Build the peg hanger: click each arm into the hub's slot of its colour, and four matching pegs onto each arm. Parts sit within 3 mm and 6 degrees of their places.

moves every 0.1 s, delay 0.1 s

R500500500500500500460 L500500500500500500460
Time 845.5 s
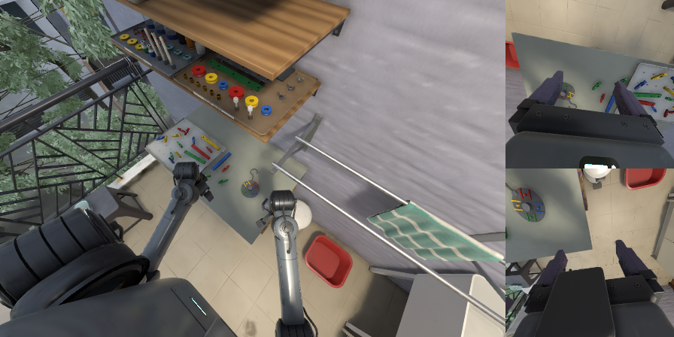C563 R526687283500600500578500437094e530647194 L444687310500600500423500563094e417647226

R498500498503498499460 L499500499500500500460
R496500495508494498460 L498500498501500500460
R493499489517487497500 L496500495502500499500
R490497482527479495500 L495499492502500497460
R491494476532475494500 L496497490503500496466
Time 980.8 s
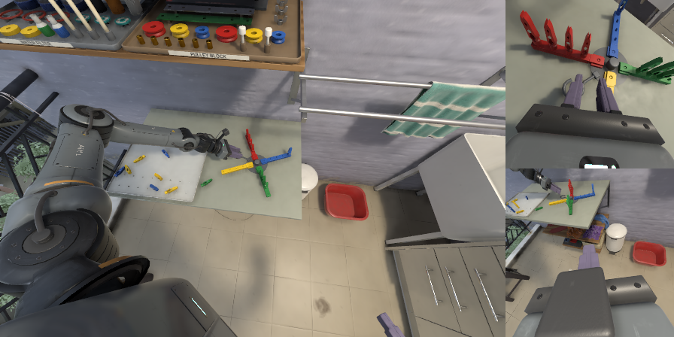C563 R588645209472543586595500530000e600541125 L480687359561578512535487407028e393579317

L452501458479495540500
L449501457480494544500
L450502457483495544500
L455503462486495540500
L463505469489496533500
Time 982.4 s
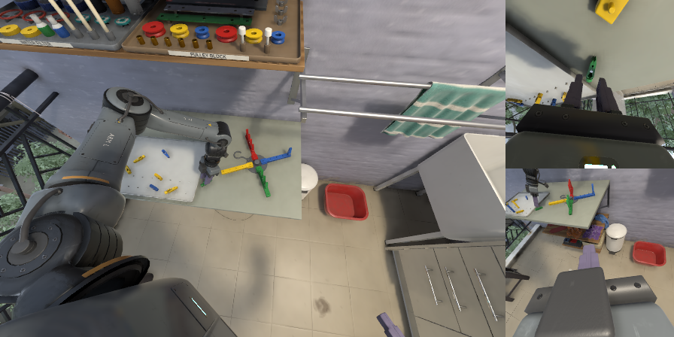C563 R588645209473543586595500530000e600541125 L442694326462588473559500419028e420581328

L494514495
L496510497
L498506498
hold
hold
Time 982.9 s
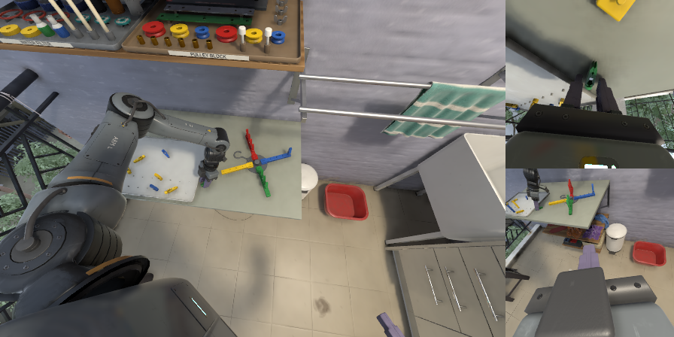C563 R588645209473543586595500530000e600541125 L440699325462588473559500419028e420584327

hold
L500500500500500500472
hold
hold
hold
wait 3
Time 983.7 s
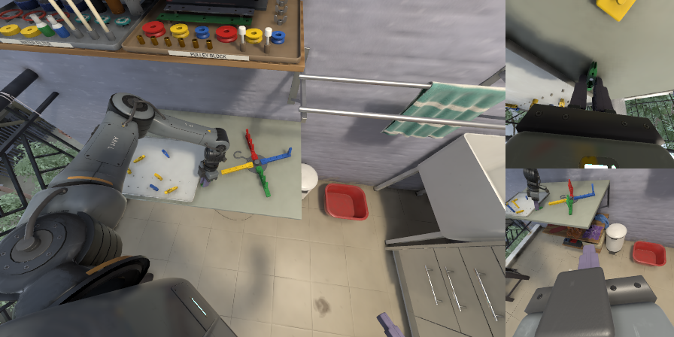C563 R588645209473543586595500530000e600541125 L440699325462588473559500419015e420584327

hold
L500496500
L500488500
L510479499501501494500
L527473496503502485500
L545474493507503475500
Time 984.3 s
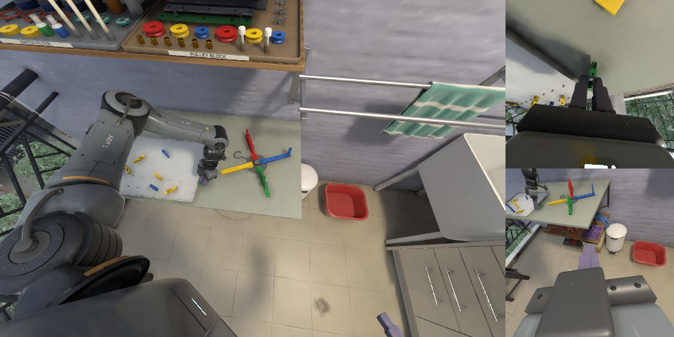C563 R588645209473543586595500530000e600541125 L446690324471593475557496418015e413578326

L561481489511504467500
L570486487513505462500
L575489487515506460500e468500485
L572492489516506462500
L567494490517505465500
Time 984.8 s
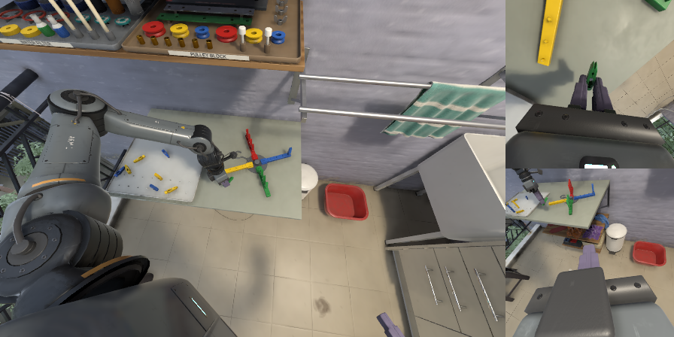C563 R588645209473543586595500530000e600541125 L483682318535594500541485410015e395576319

L561496490517503467500
L558498490517502469500
L553501491517502472500
L548505492517501474500
L539510493514500478500e535545498
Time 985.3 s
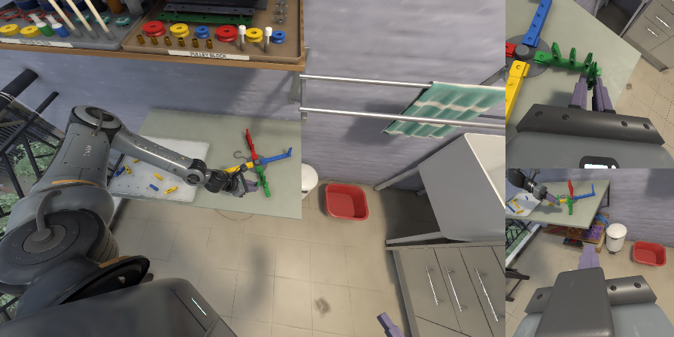C563 R588645209473543586595500530000e600541125 L513682313578558521530495405015e403593319

L525515494510500486500
L514517497506500492500
L505514498
L501508499
L499504500
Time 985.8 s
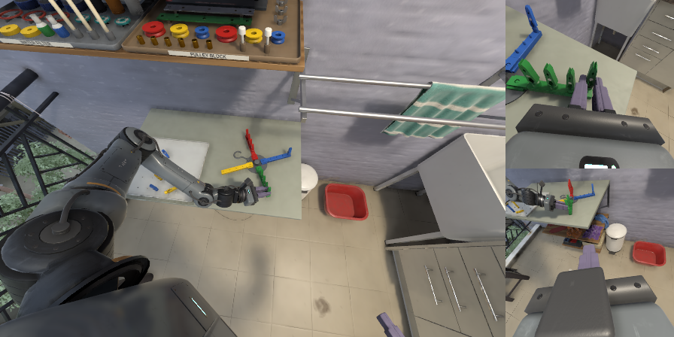C563 R588645209473543586595500530000e600541125 L521688311586544526530499405015e412606317

hold
hold
hold
hold
L500502500501501500500
L500505500502501500500
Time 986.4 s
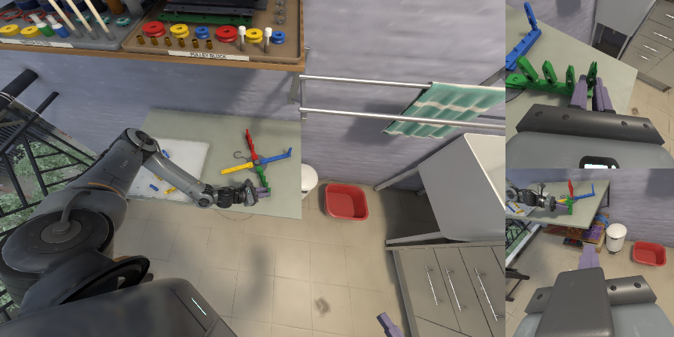C563 R588645209473543586595500530000e600541125 L521689311586544526529501404015e412606317

L500506499
L500505499
L500504500
L500504500
hold
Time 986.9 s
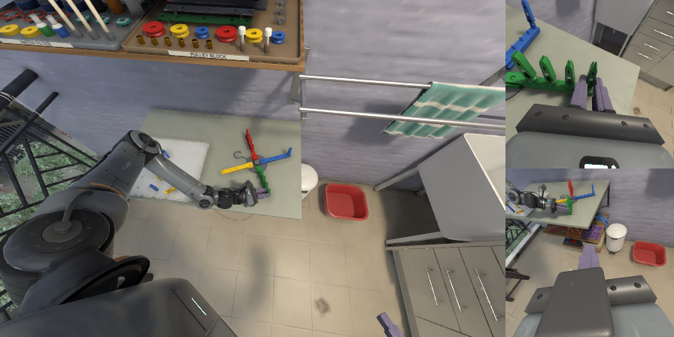C563 R588645209473543586595500530000e600541125 L521692311586544526529501404015e414608316

hold
hold
L499507500
L499513500
L498515499
L498517499
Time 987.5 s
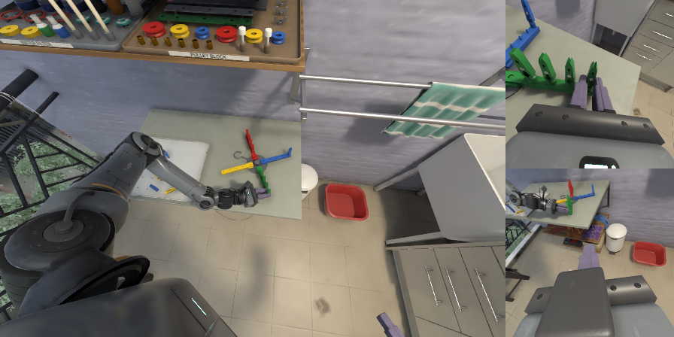C563 R588645209473543586595500530000e601542125 L521693311587541527529501404015e414610315

L498517499
L498515499
L498508499
L499502499
L499500499
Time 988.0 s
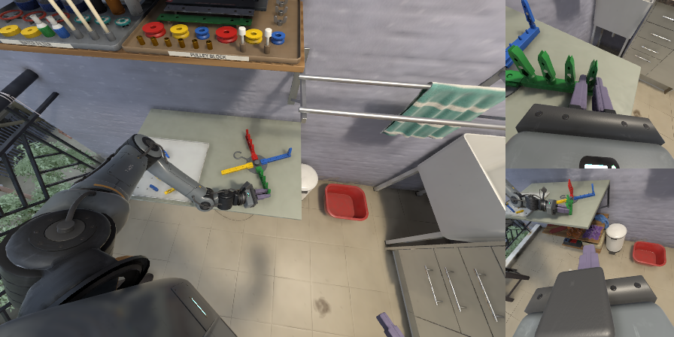C563 R588645209473543586595500530000e600541125 L521693311587542527529501404015e414609315

hold
hold
hold
L500500500500500501513
hold
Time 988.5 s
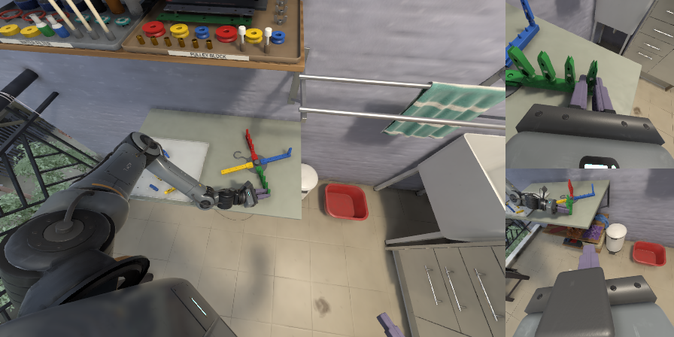C563 R588645209473543586595500530000e600541125 L521693311586544526529501404015e414609316

hold
hold
hold
hold
L496498499
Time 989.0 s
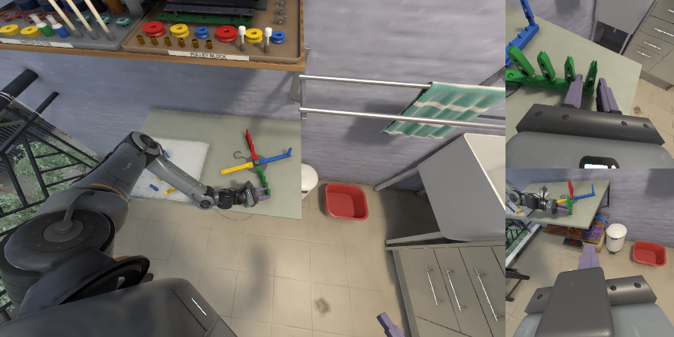C563 R588645209473543586595500530000e600541125 L521693311586544526529501404028e414608316

L489494496
L476488498494495500500e481486501
L462482503482488499500
L453481510472481498500
L450485516466474498500
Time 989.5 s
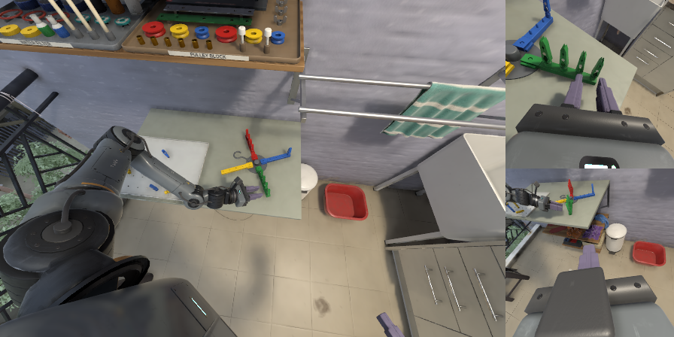C563 R588645209473543586595500530000e600541125 L505686312581550529544479413028e399599315

L451490518463469497500
L453493519463467496500
L453495520464465496500
L454496520466463495500
L455497520468462494500
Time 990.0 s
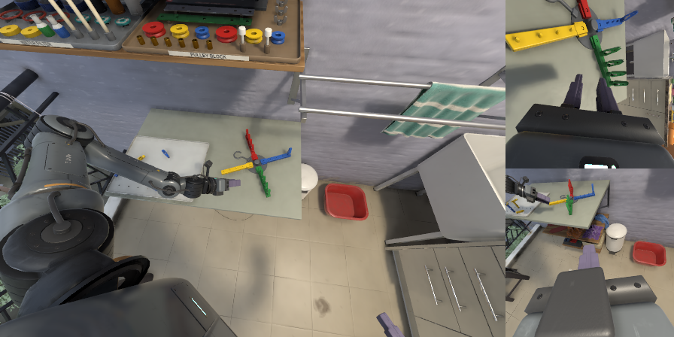C563 R588645209472543586595500530000e601541125 L476682324562569537575434495028e380582307

L455498520470461494500
L455498521472459494500
L455498521474457493500
L455499521477456493500
L455500521479456492500e488486485
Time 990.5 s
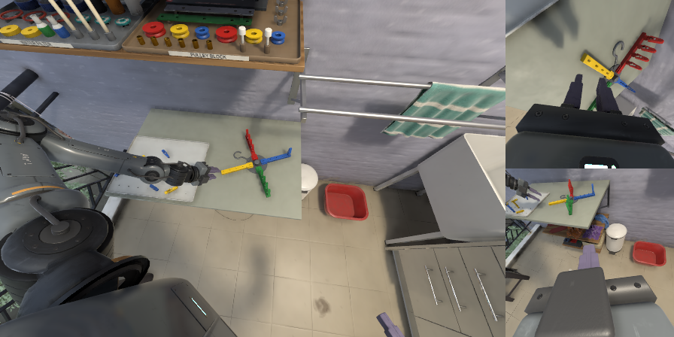C563 R588645209473543586595500530000e601541125 L451681335541581541535444575028e370570299

L455500521481454492500e489489486
L455500521482453492500e491492488
L456500521485453491500e493494491
L456501521488452491500e496496494
L455502521490452492500e497498496
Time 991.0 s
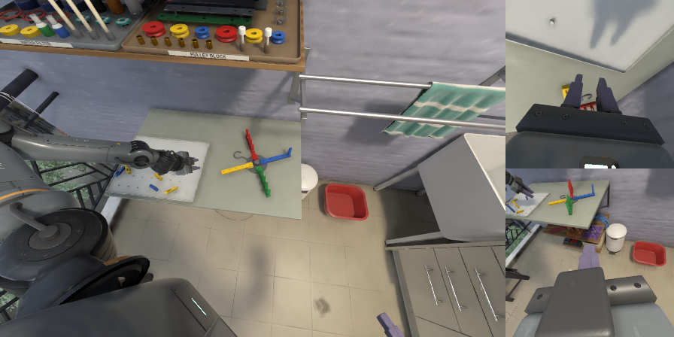C563 R588645209473543586595500530000e600541125 L426681347517589543451470582028e365565293

L455502521492451492500e498501498
L456502522495451492500
L456503522497451492500
L455505522500450491500
L455506522503450492500
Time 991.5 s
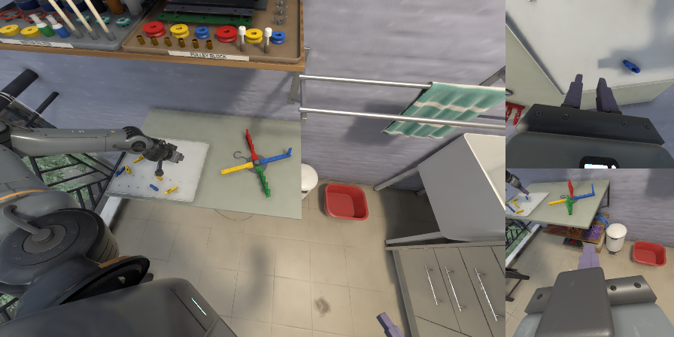C563 R588645209473543586595500530000e600541125 L401683359491591541401487508028e366566294

L457508521504453493500
L462509520506458493500
L467511517506465495500
L474512513505474497500
L484511510504483498500
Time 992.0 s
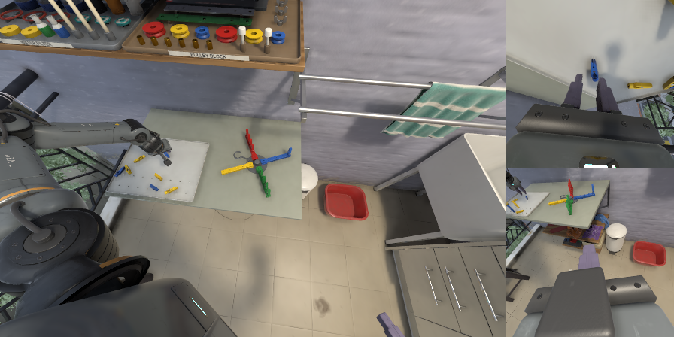C563 R588645209473543586595500530000e600541125 L384688368474589538415498448028e371570300

L492509506502492499500
L497506503
hold
L500500500500500500500
hold
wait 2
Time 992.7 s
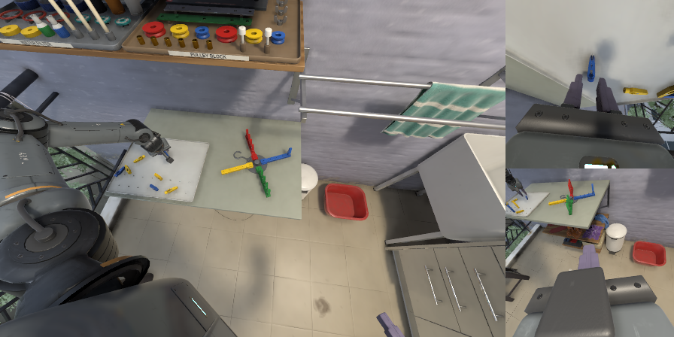C563 R588645209473543586595500530000e600541125 L382691370473588538419500442028e373572302

L498506502
L496512504
L495514505
L496513505
L497510504
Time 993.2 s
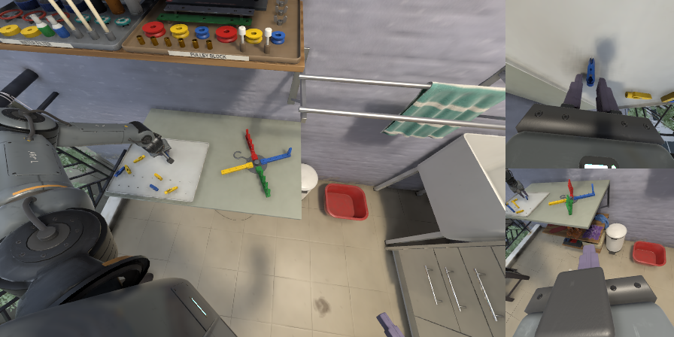C563 R588645209473543586595500530000e600541125 L380696372473588538419500442028e376574305

L498505502
L499502501
hold
hold
hold
L500500500500500500472
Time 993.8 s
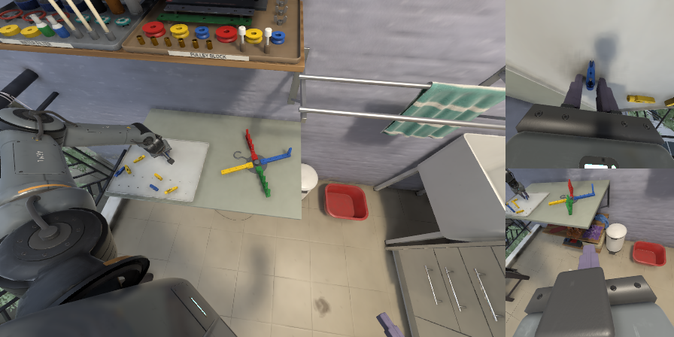C563 R588645209473543586595500530000e600541125 L379698372473588538419500442028e376575306

hold
hold
hold
hold
hold
L500495500
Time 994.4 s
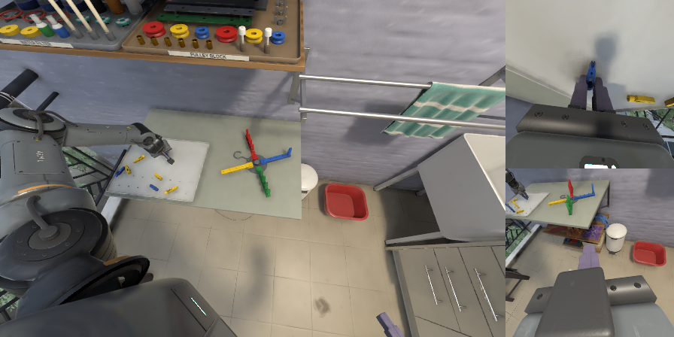C563 R588645209473543586595500530000e600541125 L379698372473588538419500442015e376575306

L501486500
L511477500499509501500
L528470499495524503500
L544470498493537506500
L554476499493545507500
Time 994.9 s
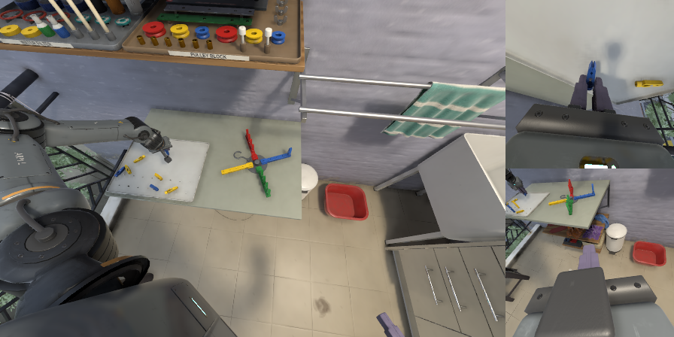C563 R588645209473543586595500530000e601541125 L391685372481590540404493471015e371570300

L559483499495549508500
L560487499497550508500
L560490498499551509500
L559491498502551509500
L559492498505550509500
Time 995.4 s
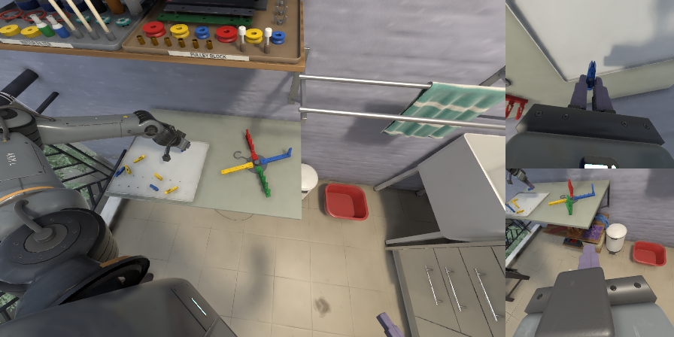C563 R588645209473543586595500530000e600541125 L426677371509590543430475567015e372570302

L559494498508550509500
L559495498510550509500
L559495498512549508500
L559495498515548508500e515506515
L559496497518547509500
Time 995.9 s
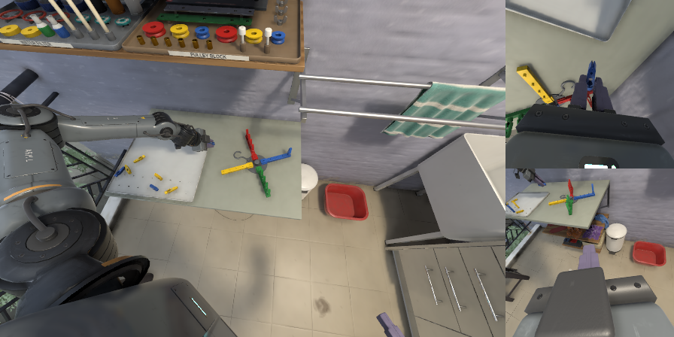C563 R588645209473543586595500530000e601541125 L456675370532585542506454589015e379574308

L560496498520547508500
L558499497522546508500
L558498498525544508500
L558498497527543508500
L558499497529542507500e532511517
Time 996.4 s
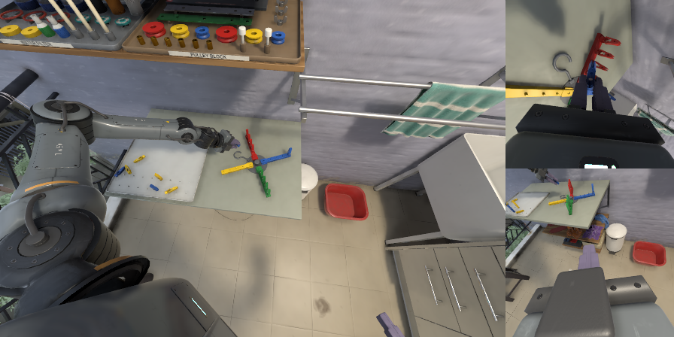C563 R588645209473543586595500530000e600541125 L492674368558572538573433517015e392579317

L558501497531540506500e535509517
L558501497534538505500
L558502497535537505500
L558505496537536505500
L558507497539534504500
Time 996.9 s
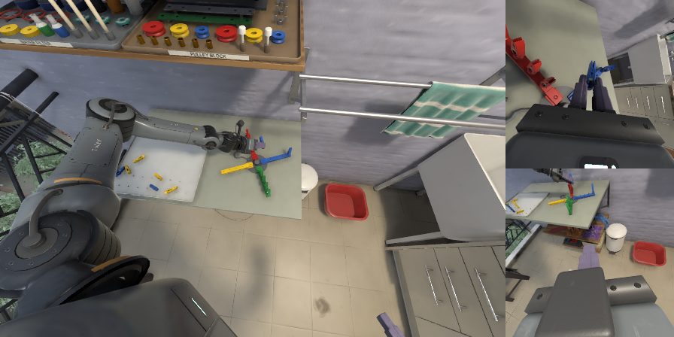C563 R588645209473543586595500530000e600541125 L524675367577555532558461428015e414586325

L554511497538530503500
L548516497535525502500
L534522497526517501500
L516526499513508501500
L503524500504502501500
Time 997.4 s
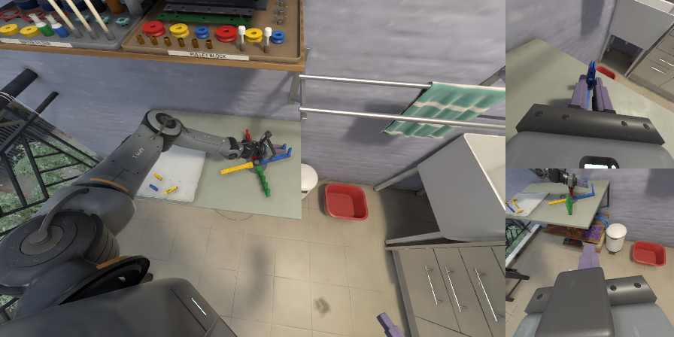C563 R588645209473543586595500530000e600541125 L543684365586544527529502404015e436599324

L499516501
L499508501
L499503500
Le503499501
hold
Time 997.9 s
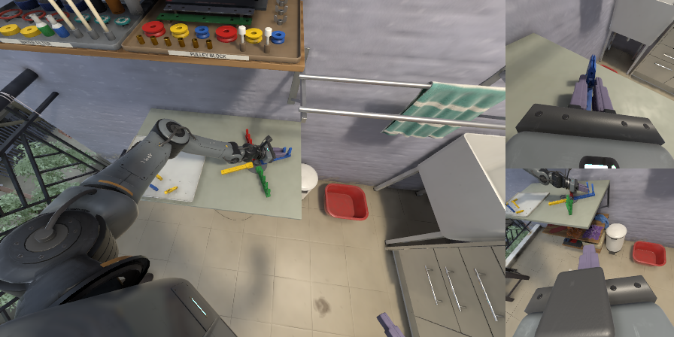C563 R588645209473543586595500530000e600541125 L543689365586544528529503404015e439602323

hold
hold
L500502501502500500500
L500504501504499501500
L501505500503499501500
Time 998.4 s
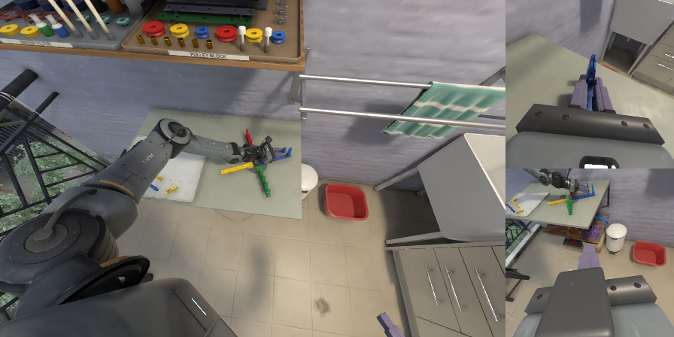C563 R588645209473543586595500530000e600541125 L543689366585543529530506405015e440602322

L500505500
L500505501
L500504501
hold
L500500500
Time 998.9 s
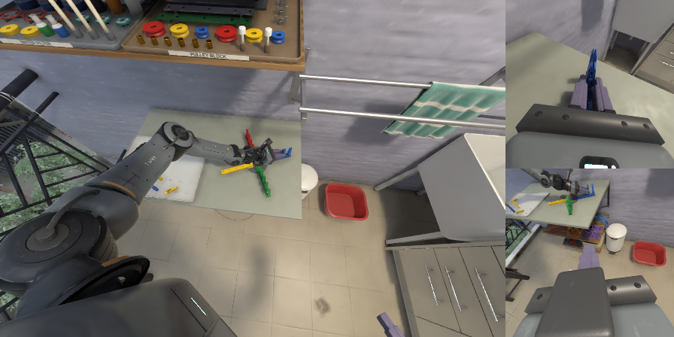C563 R588645209473543586595500530000e600541125 L543692366585543530530507405015e441604321

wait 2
L500506500
L499513500
L499514499
L497516498
L497516498
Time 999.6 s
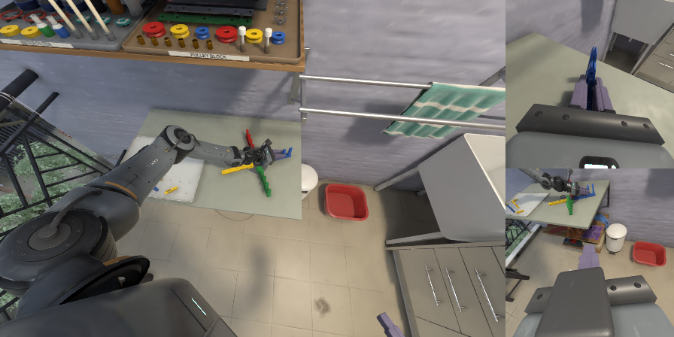C563 R588645209473543586595500530000e600541125 L543693366586541530530507405015e442607320

L497515498
L498509498
L498502498
L498501498
hold
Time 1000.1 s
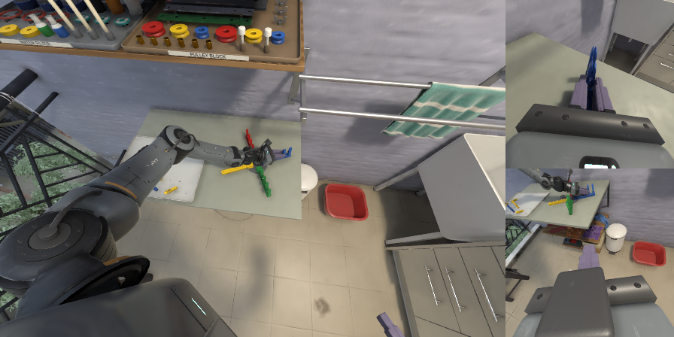C563 R588645209473543586595500530000e600541125 L543693366585543530530507405015e441605321

hold
L499501500500500501513
hold
hold
hold
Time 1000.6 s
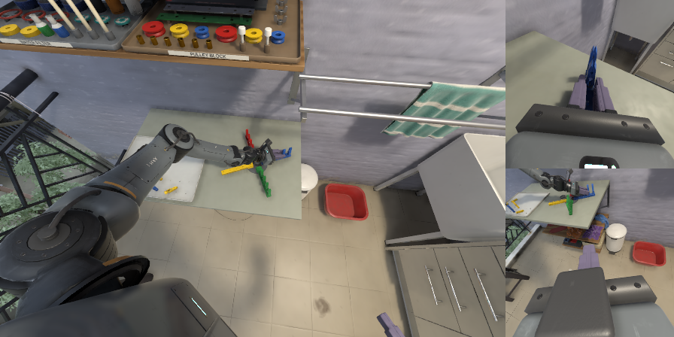C563 R588645209473543586595500530000e600541125 L543693366585543530530507405028e441605321

L500498500
L495496498
L488493496
L476487492499499501500
L464480488497497502500
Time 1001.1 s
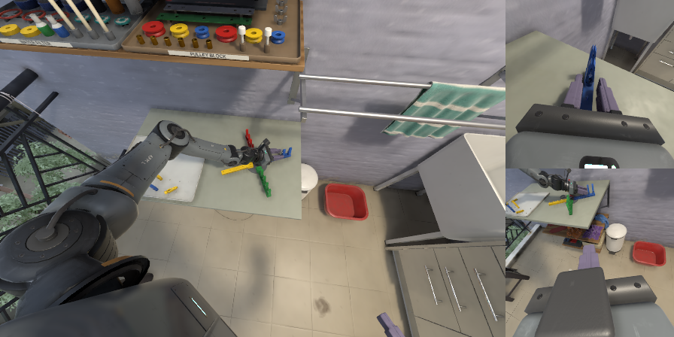C563 R588645209473543586595500530000e600541126 L537690364584544530531506405028e434601323

L449479484495494503500
L438482480493491505500
L432486477491489506500
L430488477491489506500
L429490477491488506500
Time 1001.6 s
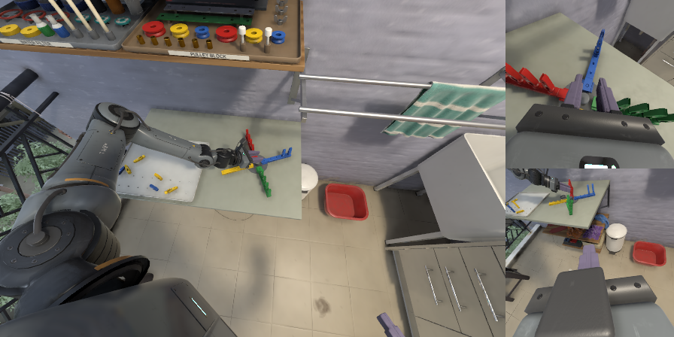C563 R588645209472543586595500530000e600541125 L504680353574556538547498412028e401585321

L428492477491487506500
L428495476491486506500
L427496476492485506500
L427497477493485505500
L427498477493485505500
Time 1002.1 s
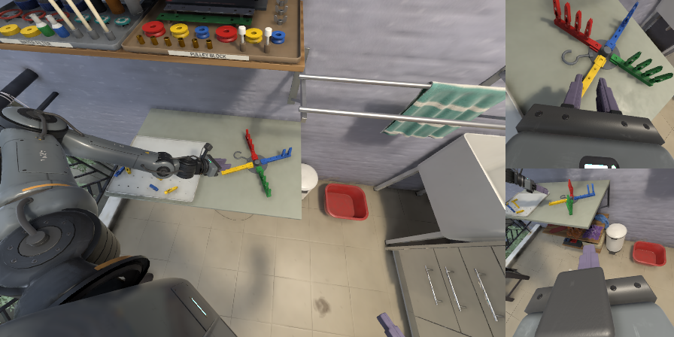C563 R588645209472543586595500530000e600541125 L464676340556569546569492428028e372573302

L427499477493484505500
L427499477494484506500
L427501476494484506500
L427502476495483505500
L427503477496483505500
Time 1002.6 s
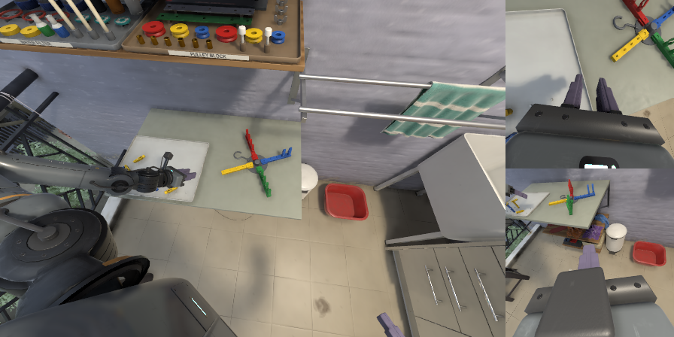C563 R588645209472543586595500530000e600541125 L419676325530580551590493457028e358558279

L427506476496483505500e491479469
L427509477497483505500e493485473
L431513478498484504500e497493485
L445521482498487504500e503501511
L462526488499491503500e509512533
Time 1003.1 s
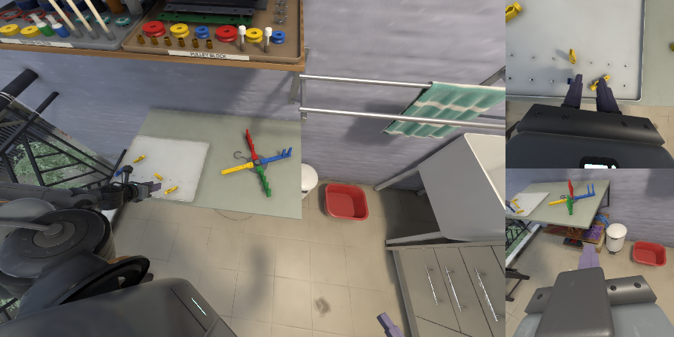C563 R588645209472543586595500530000e601541126 L386683314510584553599499483028e356552270

L482521495500495501500e510515533
L495514498e508513523
L500508499e505507514
L501504500e504503510
hold
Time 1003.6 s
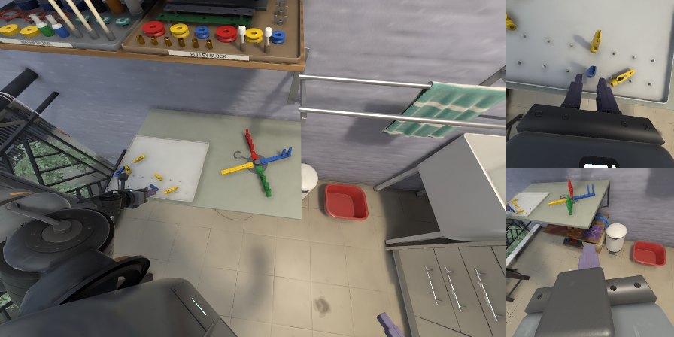C563 R588645209473543586595500530000e600541125 L381690313507584553599499487028e360557282

hold
hold
hold
hold
L501505505499499501500e504505508
L501510509499498501500e507508515
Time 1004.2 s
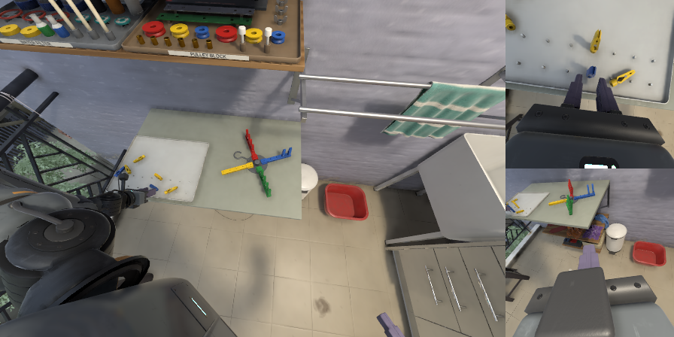C563 R588645209473543586595500530000e601541126 L381691314506585552599500488028e360558284

L503513513500498500500e508511517
L502512512e508512515
L501509508e506508511
L500505504e505504508
L501502502e501502502
